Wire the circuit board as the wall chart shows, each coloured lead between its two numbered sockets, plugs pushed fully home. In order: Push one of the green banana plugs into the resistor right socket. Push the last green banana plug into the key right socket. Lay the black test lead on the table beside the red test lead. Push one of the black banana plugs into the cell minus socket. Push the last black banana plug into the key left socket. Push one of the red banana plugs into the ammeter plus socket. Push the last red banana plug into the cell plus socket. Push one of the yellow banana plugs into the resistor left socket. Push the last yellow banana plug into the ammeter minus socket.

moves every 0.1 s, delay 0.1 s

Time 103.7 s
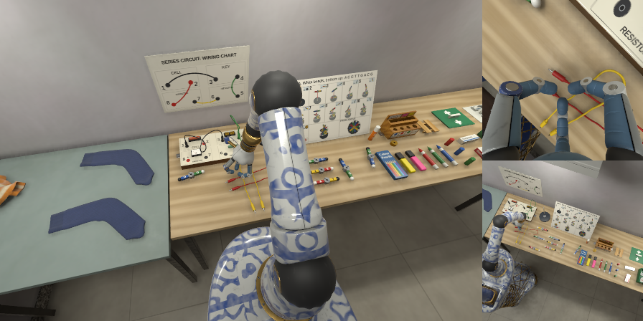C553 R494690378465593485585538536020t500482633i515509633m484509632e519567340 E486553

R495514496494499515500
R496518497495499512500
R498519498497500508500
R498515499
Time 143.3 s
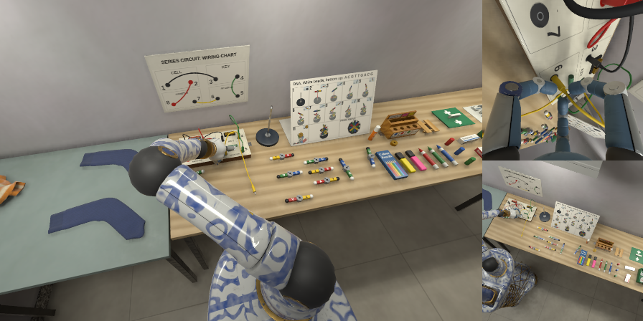C553 R483686406534574558536433565020t500482633i516509633m484509633e458585309 E486553

R494478489
R492471487
R493467487
R495465490
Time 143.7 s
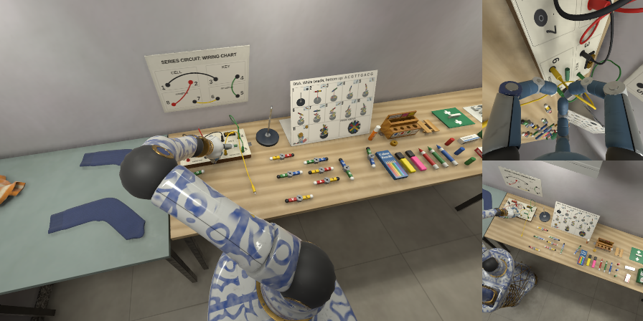C553 R481677402533575558536433565020t500482632i516509633m484510633e459577303 E486553

R499464492499500499500
R504463492497499499500
R516472488490496498500
R529486481481493497500
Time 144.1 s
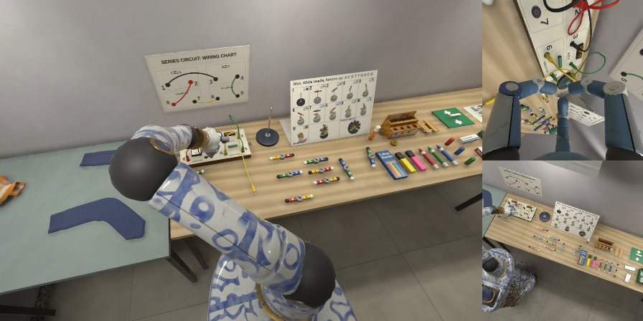C553 R480661398533575557535434567020t500482632i516509633m484510633e464565297 E486553

R534496479474489497500
R533500479470487498500
R530504481469486499500
R528509483469485501500
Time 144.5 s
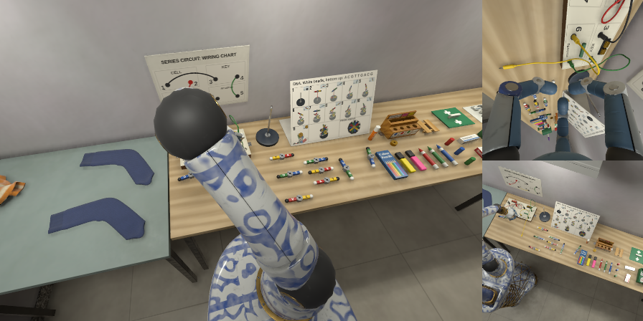C553 R493659388529590532521461590020t500482633i516509633m484510633e485549306 E486553

R526516485469484503500
R524522486469484504500
R522528487469484506500
R520533487470485508500
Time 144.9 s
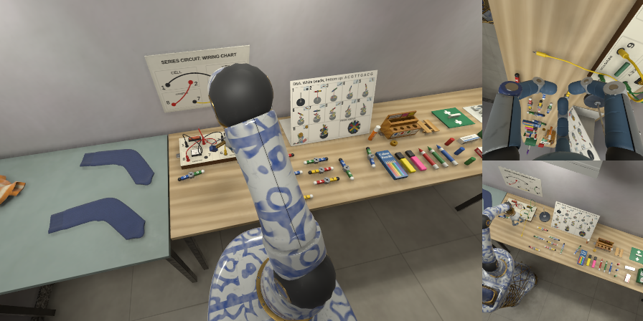C553 R505666379522597491495511599020t500482633i516509633m484510633e502554326 E486553

R517537488473486509500
R513540490478488509500
R508536493485493506500
R504528495
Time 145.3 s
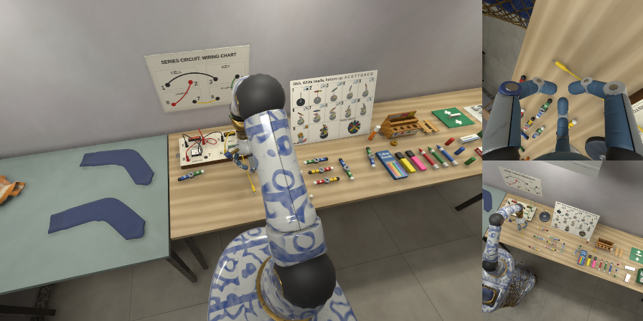C553 R510680374516591462475541588020t500482633i516509633m484510633e508567339 E486553

R501516497
R500506498
hold
hold
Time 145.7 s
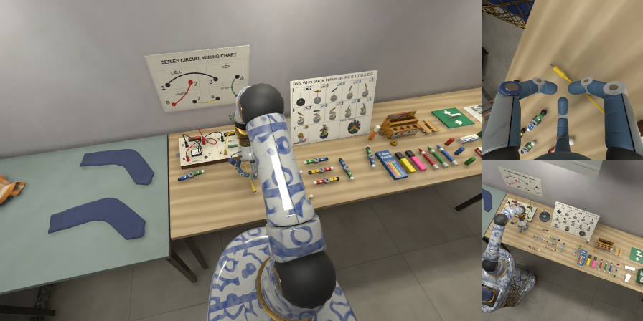C553 R511688372514589457473546585020t500482633i516509633m484510633e509574343 E486553

R501506494496502499500
R503514488491503498500
R504521487491504498500
R503522490493503498500
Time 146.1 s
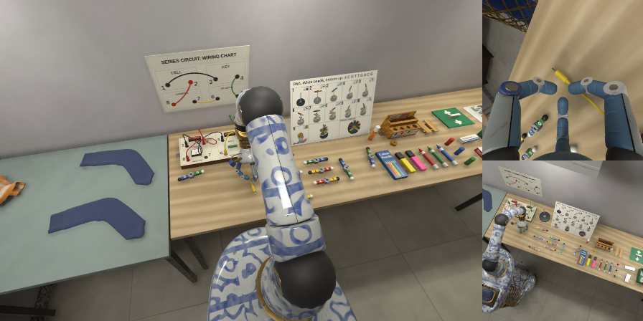C553 R512691369515586451475551582020t500482633i516509633m484510633e509578345 E486553

R501519494496502499500
R500514498
R500507499500500500500
hold
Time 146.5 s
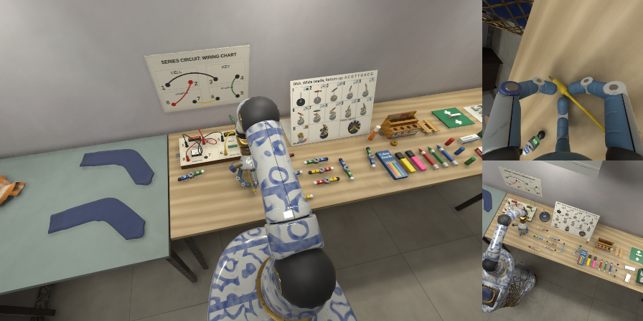C553 R513699366514582445479557579020t500482633i516509633m484510633e509586348 E486553

hold
R500501500t500505500i496498500m504498500
hold
R500502500t500505500i496498500m504498500
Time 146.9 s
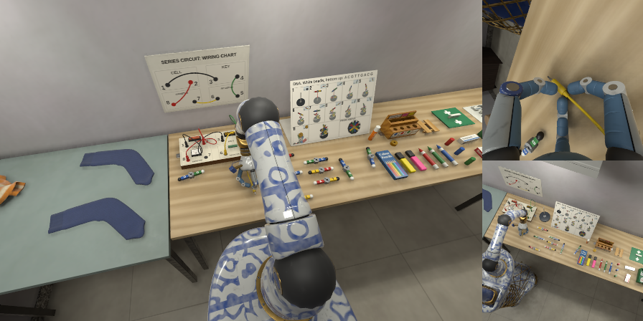C553 R513699366514582445479557579016t500484633i514508633m486508632e509586348 E486553

Rt500504500i495498500m504498500
Rt500499500i495498500m504498500
R500502500i495498500m504498500
Rt500501499i498499498m502500498
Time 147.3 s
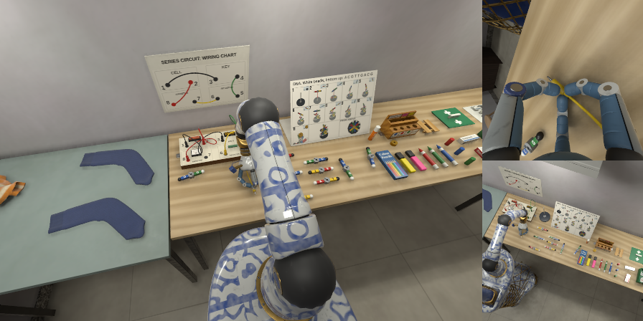C553 R513699367514582445479557579009t500486633i511505633m489506633e509587348 E486553

Rt500504498i497499497m503500497
R500498499
R500494499t500502500
R500489500m502499499
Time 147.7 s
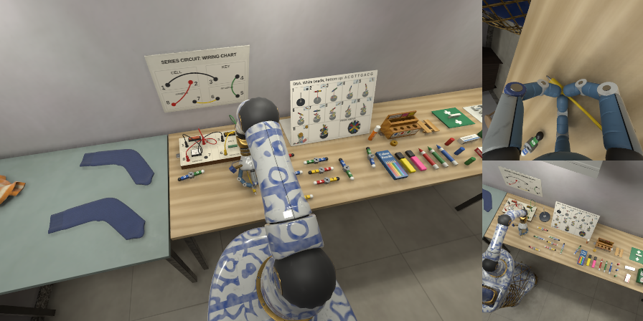C553 R513698366515582445479557579005t500489631i509505632m490505631e509586348 E486553

R500487500i498500499
R500486500
R500484500
R501484500t500501500i498499499m502499499
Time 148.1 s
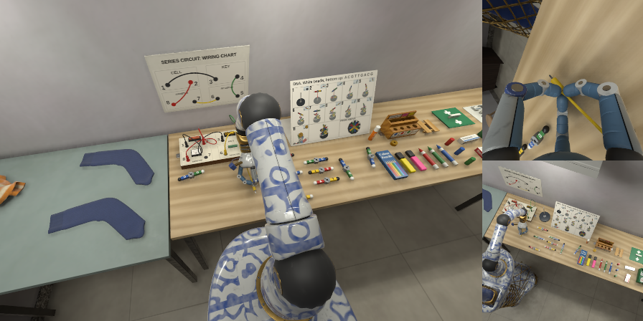C553 R513693366514582445479557579005t500489632i509505632m490505632e509582347 E486553

R501486500
R500492500
Ri497499499
hold
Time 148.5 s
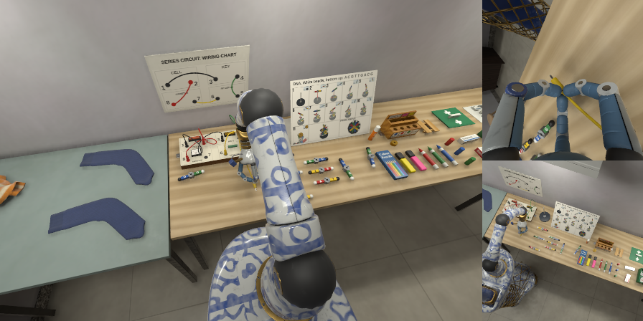C553 R513688366514582445479557579005t500489632i509505632m490505632e510578345 E486553

Rm503499499
R500498500
R499489500501500499500
R497478501503501499500t500501500
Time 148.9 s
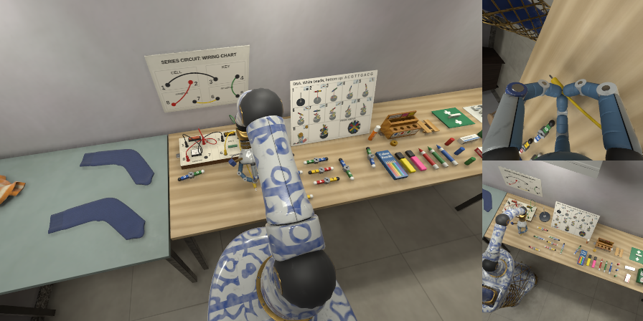C553 R513688366515582445479557579005t500489632i509504632m490505632e510578345 E486553

R491467504509503498500
R484460507516505496500
R478458509521507495500
R476459510524508495500
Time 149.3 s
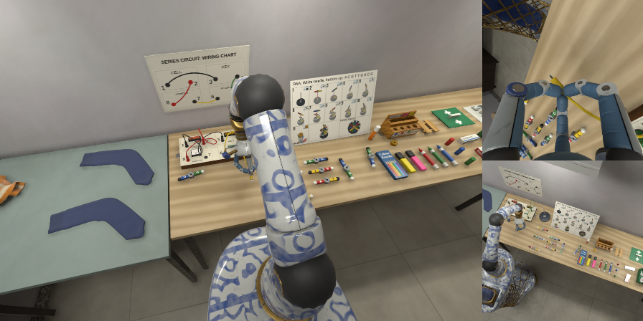C553 R508673369516590459486543589005t500490632i509505633m490505632e507565337 E486553

R475462511526509496500
R474467510526509497500t500501499i496499498m504498498
R470476512527510498500
R467488514528510499500
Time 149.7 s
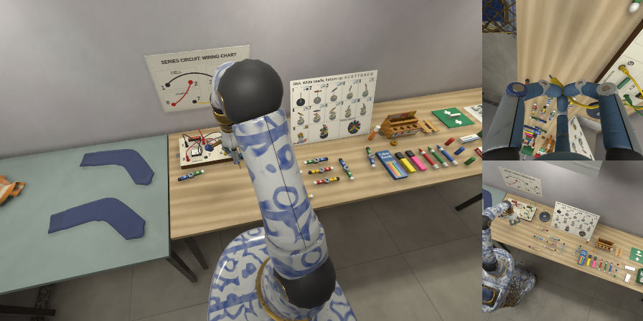C553 R497658375519598494501506600004t500490631i509505633m490505633e502548319 E486553

R466504514528509500500t500501500
R468518513527509501500i496498497
R470530512527509502500
R472537511527508503500
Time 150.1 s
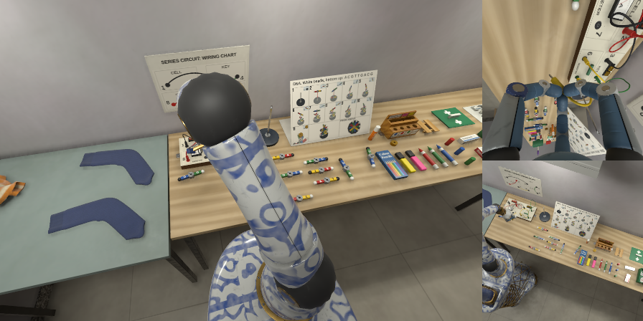C553 R483662382520593531515466593004t500490631i509505633m491505633e490547307 E486553

R472539512525507504500
R473535515522506504500
R477527518516503502500
R481518519510501501500
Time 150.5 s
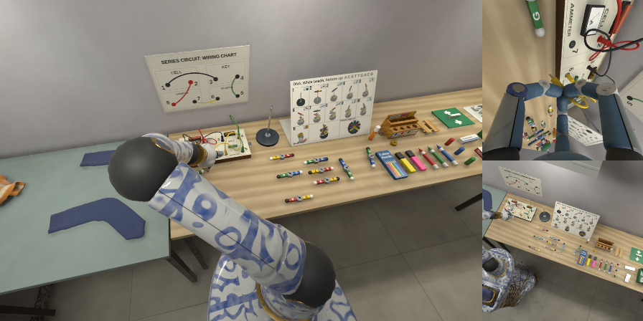C553 R470677390521578559527437573004t500490632i509505633m491505633e459571295 E486553

R486512518
R489508516502500500500
R495504509
Ri496499498
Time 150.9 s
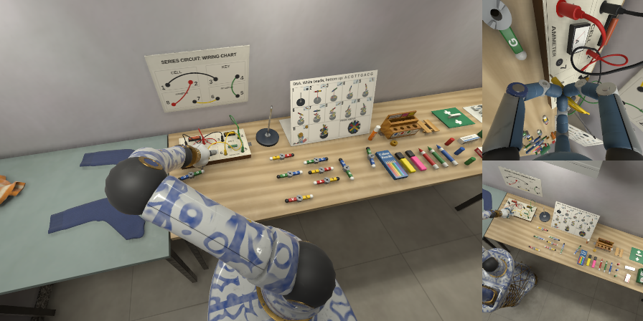C553 R465681396521575562527434570004t500490632i509505633m491505633e456578297 E486553

hold
hold
R496500508
R492500514
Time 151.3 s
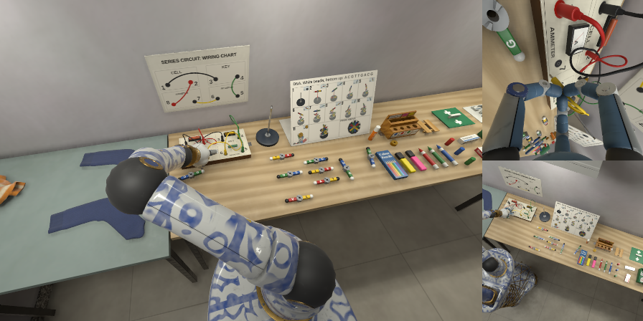C553 R465681397521575563527434570004t500490632i509505633m490505633e456579297 E486553

R492504513
R494506509
R497507504
R500507502
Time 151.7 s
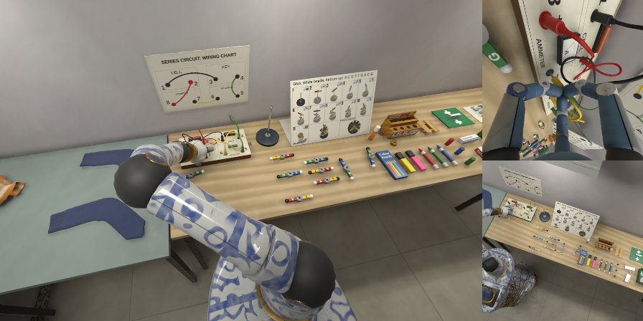C553 R462683402521575563527434570004t500490632i509505633m490504633e456581301 E486553

R500504501
hold
hold
R499503499t500502499i494497496m506497496
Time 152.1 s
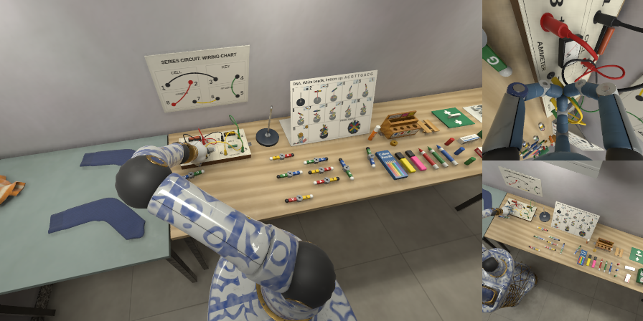C553 R462684402521575563527434570004t500491631i509505633m490505633e456583302 E486553

R498505499t500504498i493496494m508496495
R499508499
R500509500i492496494
R501510501i492496495
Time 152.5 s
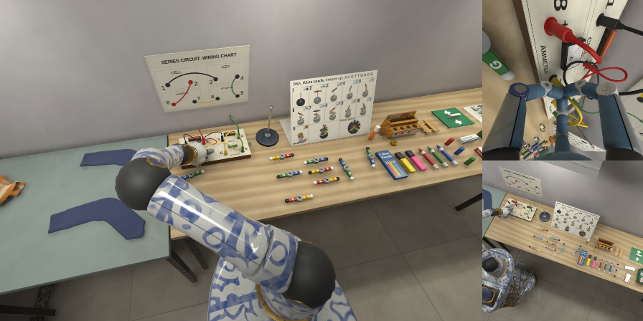C553 R461686402521575563527434570002t500493630i509505633m491505632e455585302 E486553

R501511501
R501509500
hold
R501505500
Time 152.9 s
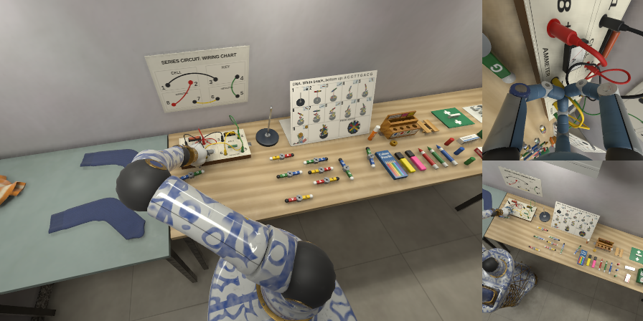C553 R461687403521575563527434570002t500494629i509506632m491506632e454586303 E486553

R500501500
R500499500
R501497499
Rm508496495
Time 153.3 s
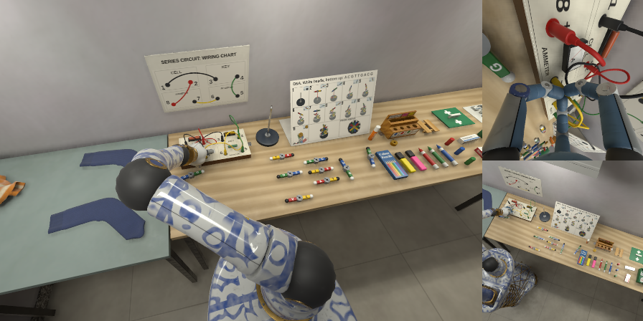C553 R461687402521575563527434570001t500494630i509504633m491504633e455585302 E486553

hold
R500499500t500502499i491496494
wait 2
Rt500500499i493498495m506498496
Rt500495501i500501497m500502498
Rt500490502i505505499m495505499
Rt500490503i507506500m494506500
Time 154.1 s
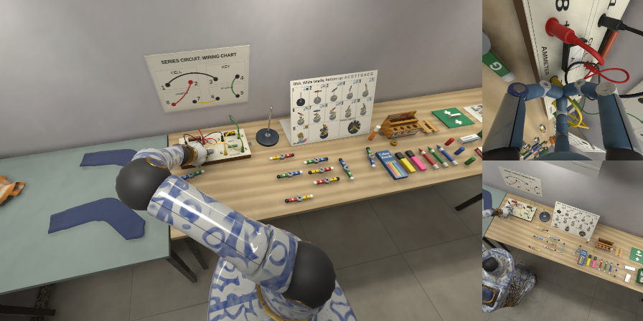C553 R461686402521575563527434570004t500490631i509504632m491504632e455585302 E486553

Rt500494501m494504501
hold
Rt500499500
hold
R500499500
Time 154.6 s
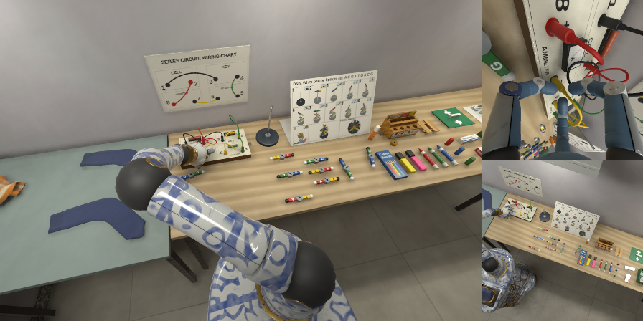C553 R461686402521575563527434570020t500482632i516509633m484509633e455585302 E486553

R500497499
R499492495
R498485490
R501479483
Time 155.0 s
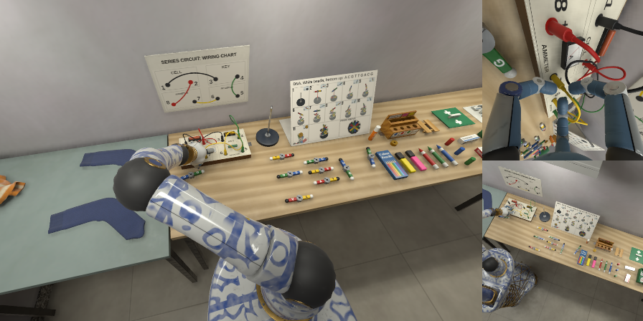C553 R461684401521575563527434570020t500482633i516509633m484509633e455583301 E486553

R505475474
R508476469
R511478468
R510476472
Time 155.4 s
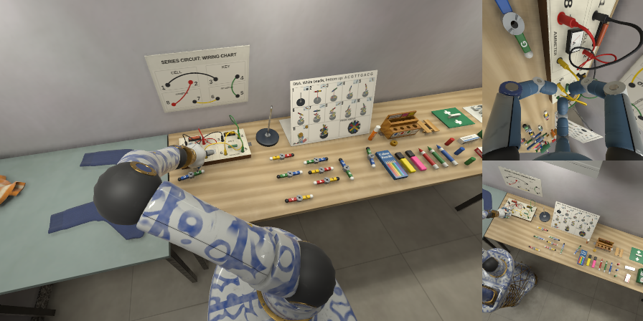C553 R463674389520575563527434570020t500482633i516509633m484509633e456573291 E486553

R508470479
R509463489499502502500
R512458499498504505500t500499500
R524459507496505508500t500493500i505503500m494503500
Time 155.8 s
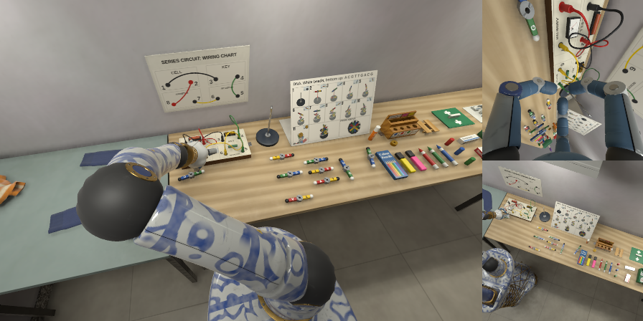C553 R467660382519576562530435570020t500482633i516509633m484509633e462561282 E486553

R538463511494506512500t500488501i510506500m490506500
R548469514493507514500t500485503i514508504m486508504
R554475516493508514500t500487506i513507507m487508507
R555479516495510512500
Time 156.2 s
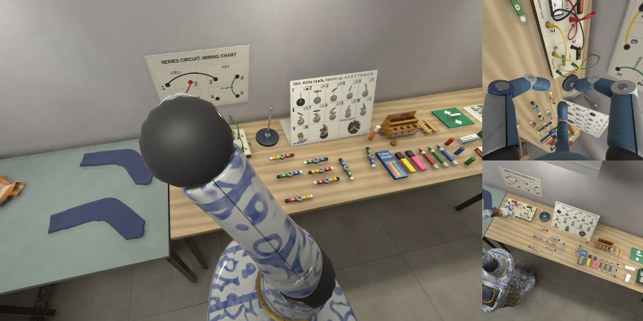C553 R484646386510584553547449572046t500468635i527516635m473515635e485542289 E486553

R555479515496511510500
R554479515497511508500
R555480515497511506500
R554481515497510505500
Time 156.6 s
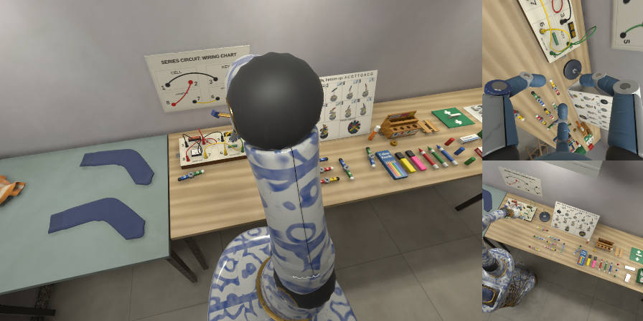C553 R507637392505588548565461565059t500463639i533519640m467519640e507535296 E486553

R554481515497509506500
R551482514497508505500
R544485511498506504500
R534488509499503502500t500499501
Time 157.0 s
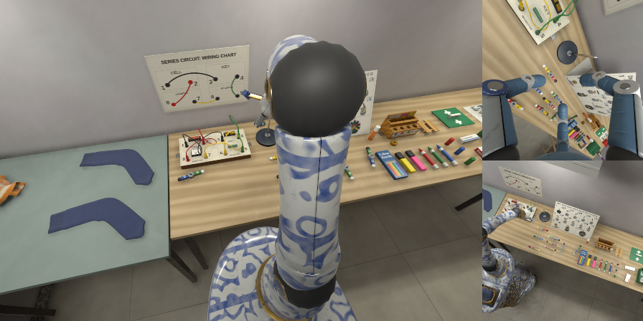C553 R529629397504590543575469558059t500463639i533519640m467519640e518534299 E486553

R525491507
R514495504
hold
hold
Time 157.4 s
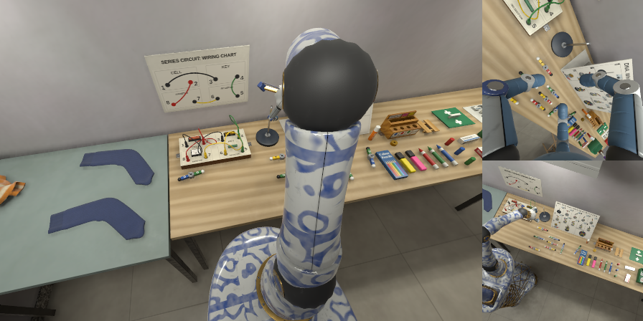C553 R538626400503591542576471557060t500462640i533519640m467519640e521534301 E486553

R500500500
hold
hold
hold
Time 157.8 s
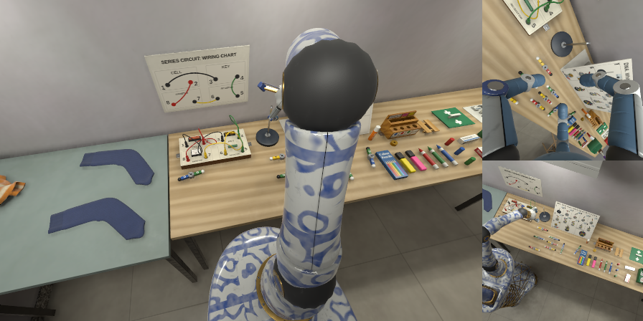C553 R538626400503590543576470557060t500462640i533519640m467519640e521534301 E486553

hold
hold
hold
hold
